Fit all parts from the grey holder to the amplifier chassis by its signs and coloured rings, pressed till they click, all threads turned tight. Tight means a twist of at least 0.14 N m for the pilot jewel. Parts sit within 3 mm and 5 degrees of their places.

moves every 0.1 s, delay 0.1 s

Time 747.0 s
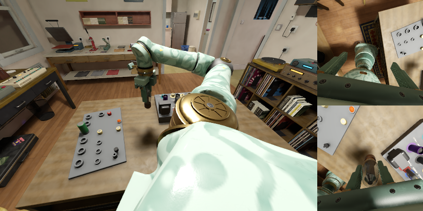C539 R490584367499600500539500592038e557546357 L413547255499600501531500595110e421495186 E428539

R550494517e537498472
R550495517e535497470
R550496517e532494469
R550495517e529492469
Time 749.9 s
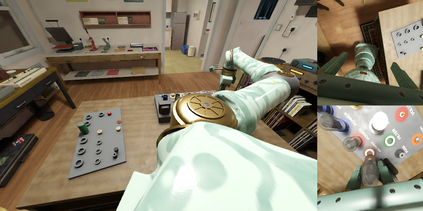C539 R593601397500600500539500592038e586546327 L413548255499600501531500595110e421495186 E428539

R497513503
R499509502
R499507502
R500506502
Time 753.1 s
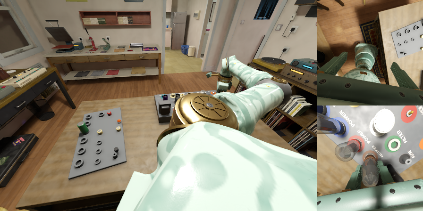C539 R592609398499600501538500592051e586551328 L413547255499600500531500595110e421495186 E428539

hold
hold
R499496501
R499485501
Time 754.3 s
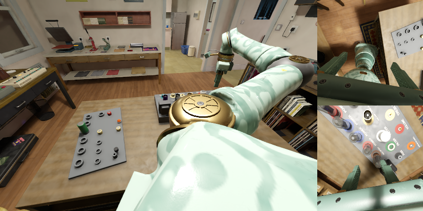C539 R579580395500600500539500592051e587536326 L413547255499600500531500595110e421495186 E428539

R446507489e503509497
R446508489e500511502
R445508490e497511506
R445508490e495510509
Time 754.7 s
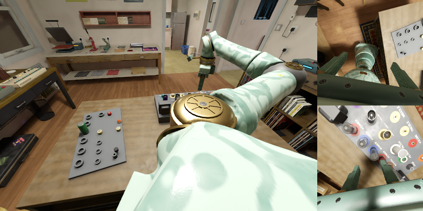C539 R556583390500600501539499592051e586540327 L413547255499600500531500595110e421495186 E428539

R445508490e492510513
R446508490e490510515
R445508490e486510519
R445507490e481509523
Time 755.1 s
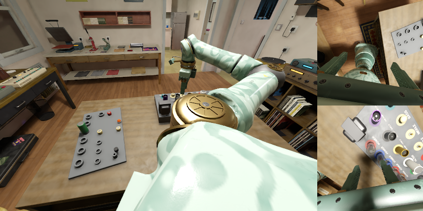C539 R529586384500600500539500592051e580545337 L413547255499600500531500595110e421495186 E428539

R445507490500501500500e480508523
R446508489e476506524
R446508489500500501497e473505524
R445507490e468502525
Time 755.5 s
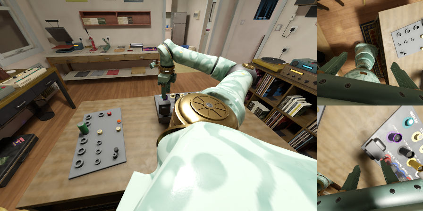C539 R505589379500600501540499592048e568548349 L413548255499600500531500595110e421495186 E428539

R445507490e465500525
R446507490e463498524
R446507490e460494521
R446508490e457492518
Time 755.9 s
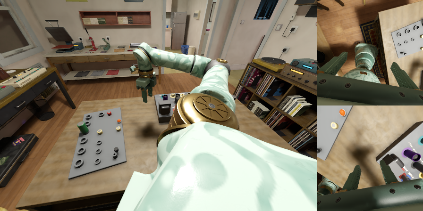C539 R481592374500600501540499592048e550546360 L413547255499600500531500595110e421495186 E428539

R446509490
R446509490
R446509490500501500500
R446509490
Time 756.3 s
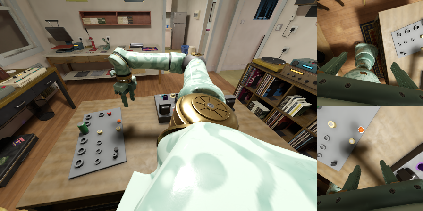C539 R461594369501600501540499592048e534544365 L413547255499600500531500595110e421495186 E428539

R446510490e450493502
R445510490e449493498
R445510490e448496494
R446511490
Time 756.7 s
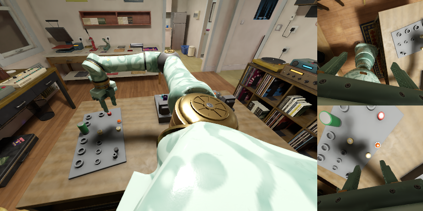C539 R434599363501600501541499591048e505541365 L413548255499600500531500595110e421495186 E428539

R446512491
R446514491
R447516491
R449518491500500502500
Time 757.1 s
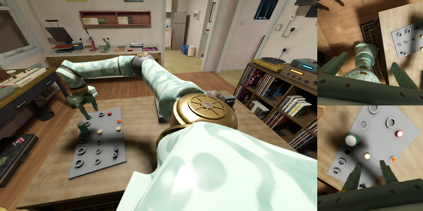C539 R411604358501600500541499591048e481543357 L413548255499600500531500595110e421495186 E428539

R459520493
R473521497500500501500
R485517500
R493511502
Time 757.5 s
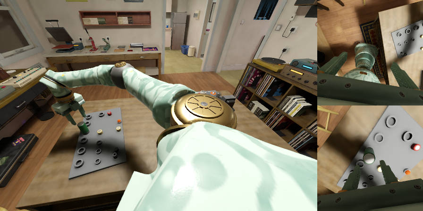C539 R398612356500600500541500591048e469548349 L413548255499600500531500595110e421495186 E428539

R497506502
hold
hold
hold
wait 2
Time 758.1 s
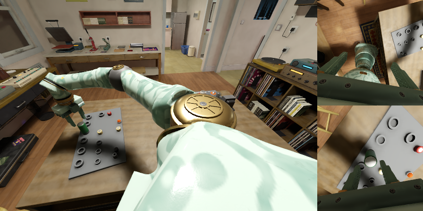C539 R398613356500600500541500591048e468549348 L413548255499600500531500595110e421495186 E428539

R498502503
hold
hold
hold
R498507502
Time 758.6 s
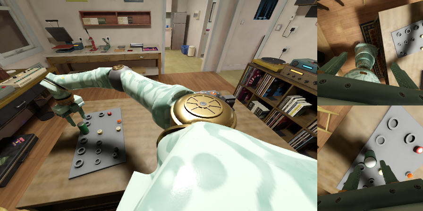C539 R398613356500600500541500591048e468549348 L413548255499600500531500595110e421495186 E428539

R497514503
R497520503
R498522502
R499520501
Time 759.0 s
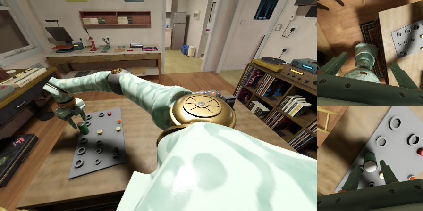C539 R397620356500600500541500591048e467553346 L413548255499600500531500595110e421495186 E428539

R499516501
R499510502
R499505502
hold
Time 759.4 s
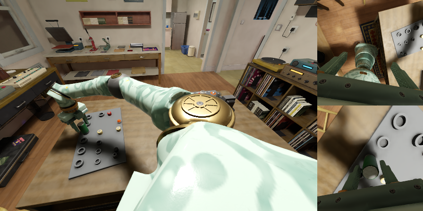C539 R397625356500600500541500591048e466555346 L413548255499600500531500595110e421495186 E428539

R498502502500500500460
R498502502500500500460
R498501501500500500460
R499501501500500500490
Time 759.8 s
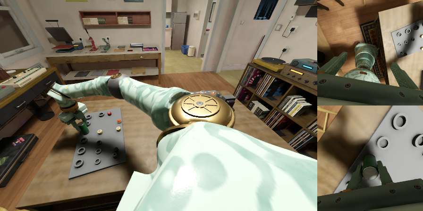C539 R397625356500600501541500591035e466555346 L413548255499600500531500595110e421495186 E428539

R499501502500500500490
R499501502500500500490
hold
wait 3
R499490502
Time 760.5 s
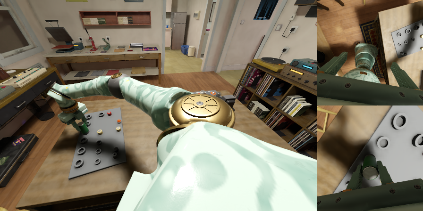C539 R397625356500600501541500591035e467555346 L413548255499600500531500595110e421495186 E428539

R501477502
R509466505
R518459508
R526458511
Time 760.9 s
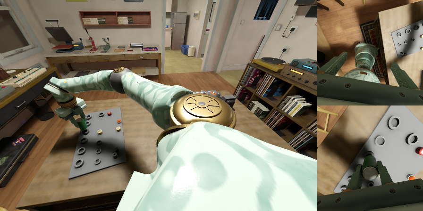C539 R400613357499600501541499591035e473547352 L413548255499600501531500595110e421495186 E428539

R532460512499500499500
R535464513
R535470513
R530482511
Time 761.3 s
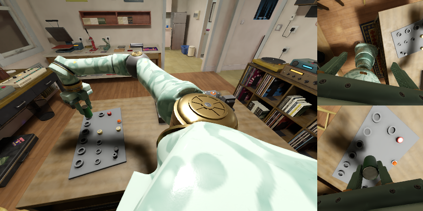C539 R414595362499600501541500591035e488539360 L413548255499600501531500595110e421495186 E428539

R523492509
R512495506
R504494504
hold
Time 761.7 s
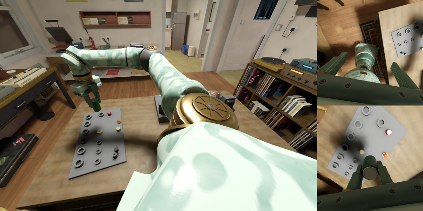C539 R423590364500600500541500591035e495537363 L413548255499600500531500595110e421495186 E428539

hold
hold
B499500500
B493498506
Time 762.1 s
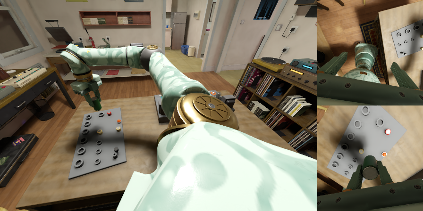C539 R423590365500600500541500591035e495537363 L413548255499600500531500595110e421495186 E428539

R499500501 B481494517
B468490529
B458487538
B452485543
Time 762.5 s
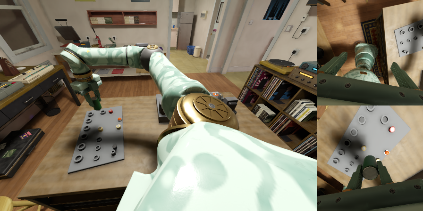C539 R424590364500600500541500591035e495537363 L413548255500600500531500595110e419495187 E428539

B451484545
B453484544
B458486538
B468490529
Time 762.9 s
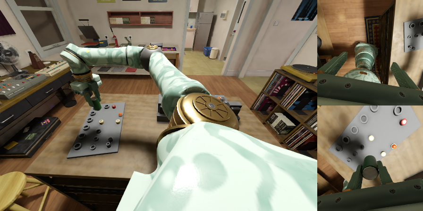C539 R423590365500600500541500591035e494537363 L413547255499600501531500595110e421495186 E428539

B480494519
B492498508
hold
hold
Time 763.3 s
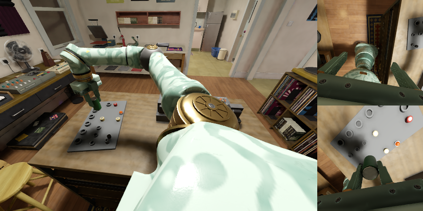C539 R423590365500600500541500591035e495537363 L413548255499600501531500595110e421495186 E428539

hold
hold
hold
hold
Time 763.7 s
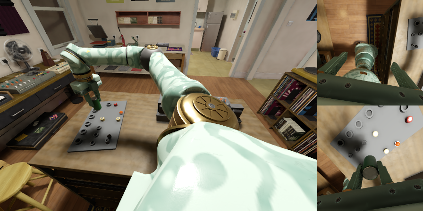C539 R423590365500600500541500591035e494537363 L413547255499600501531500595110e421495186 E428539

hold
hold
hold
R510500504
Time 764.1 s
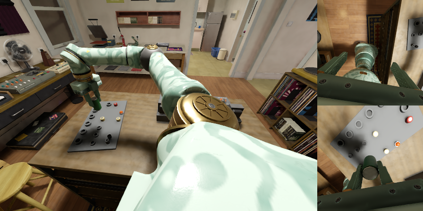C539 R423590365500600500541500591035e495537363 L413548255499600500531500595110e421495186 E428539

R522499506500501500500
R536498509499503500500
R546498511499503500500
R550497512500503499500
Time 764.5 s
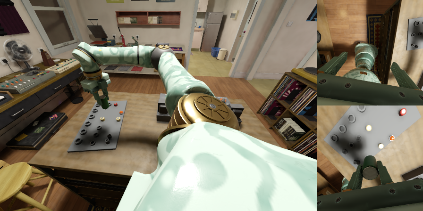C539 R436589367499600500543500590035e505537365 L413548255499600501531500595110e421495186 E428539

R551497512500504499500
R551497512499505499500
R552497512499505499500
R552496512500504499500
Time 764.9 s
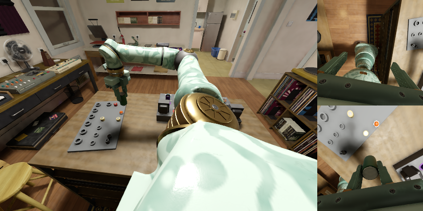C539 R458587371499600500549500587035e527541366 L413548255499600501531500595110e421495186 E428539

R552496512500504499500
R552497512499505499500
R552497512499505499500
R552497512500505499500
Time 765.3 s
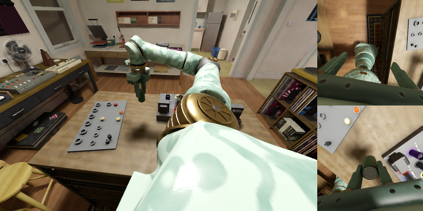C539 R485585376499600500555500583035e552548359 L413548255499600501531500595110e421495186 E428539

R551498512500506499500
R552498512499506499500
R552497513499505499500e537494473
R552496513500505499500
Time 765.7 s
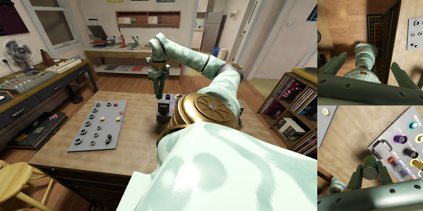C539 R505583380499600500561501579035e564549352 L413548255499600501531500595110e421495186 E428539

R552497512500505499500
R551498512500506500500
R551498513500506500500e524497473
R552499513500505499500
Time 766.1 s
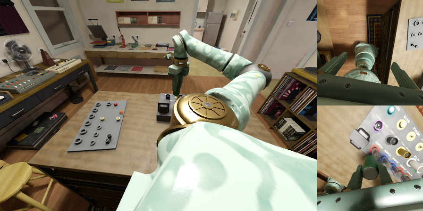C539 R531581385499600500569501573035e579546338 L413547255499600501531500595110e421495186 E428539

R552500513500505499500
R551501512500505499500
R551502512500505499500e513496479
R552504512500505500500e511498481
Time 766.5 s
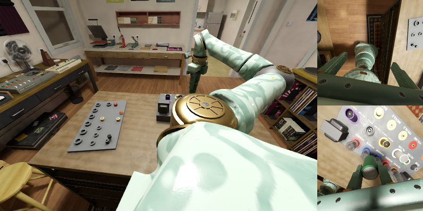C539 R551581389500600500573500568035e584543331 L413548255499600500531500595110e421495186 E428539

R551506512500504500500e509497484
R551508513500504499500e507497487
R551510513500504499500e504499493
R550514512500504499500
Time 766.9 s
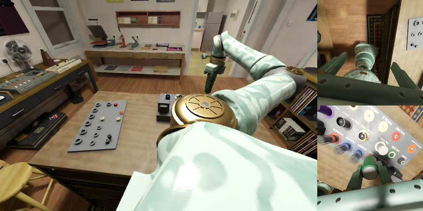C539 R578584394499600500578501563035e587542326 L413548255499600501531500595110e421495186 E428539

R547520512500503499500
R541527511500503499500
R532532509
R519531507
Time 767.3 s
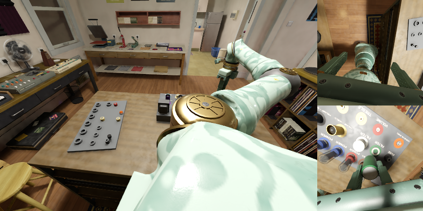C539 R596595397500600499581500559035e586546329 L413547255499600501531500595110e421495186 E428539

R508527505e501517497
R502517503
R500508502500501500500
R500503502
